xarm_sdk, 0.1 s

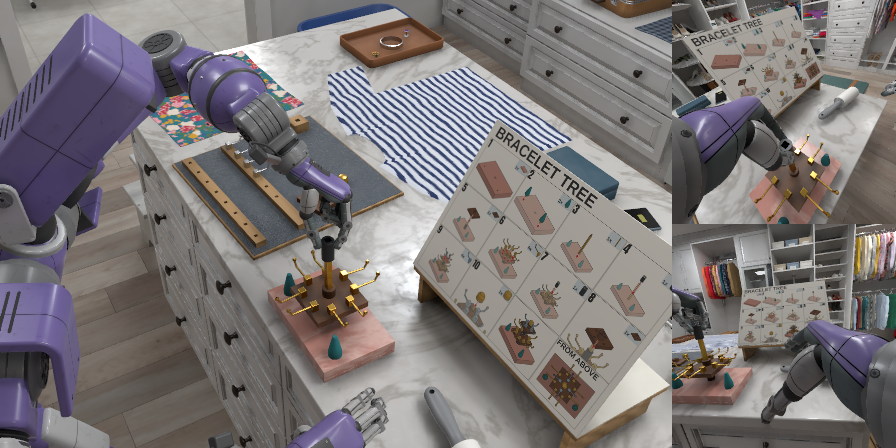R 474 -220 1041, 20 74 -64, 91 11 41, 96, tips 15 -12 123, 21 106 124, 4 106 125, -13 107 122. L 507 75 1104, -6 -37 -93, -99 16 0, 7, tips 15 -32 124, 15 -63 125, 6 -45 62, -10 -43 55. Base. Camera 388 -826 1904, 11 76 -64, 99 -15 0
right.set_servo_cartesian([473.9, -220.0, 1041.3, 147.5, -40.8, 119.6])
right.set_gripper_position(850)
right.move_thumb(15.0, -12.1, 123.1)
right.move_index(21.1, 105.7, 124.2)
right.move_middle(4.0, 106.4, 125.3)
right.move_ring(-12.5, 106.7, 121.6)
left.set_servo_cartesian([507.3, 75.3, 1103.9, 179.8, -22.0, -99.4])
left.set_gripper_position(62)
left.move_thumb(15.2, -32.1, 124.1)
left.move_index(15.2, -62.9, 124.9)
left.move_middle(6.4, -45.4, 62.3)
left.move_ring(-9.8, -43.0, 55.5)
base.move(0.0, 0.0, 0.0)

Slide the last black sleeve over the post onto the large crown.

right.set_servo_cartesian([473.7, -220.2, 1041.4, 147.5, -40.8, 119.6])
right.move_thumb(14.9, -12.0, 123.1)
right.move_index(21.1, 105.6, 124.3)
right.move_middle(3.9, 106.3, 125.3)
right.move_ring(-12.6, 106.7, 121.6)
left.set_servo_cartesian([507.3, 75.3, 1098.9, 179.7, -22.0, -99.3])
left.set_gripper_position(0)
left.move_thumb(17.1, -51.6, 117.2)
left.move_index(18.3, -44.5, 118.1)
left.move_middle(6.4, -45.0, 62.7)
left.move_ring(-9.8, -43.0, 55.4)
base.move(0.0, -0.1, 0.0)
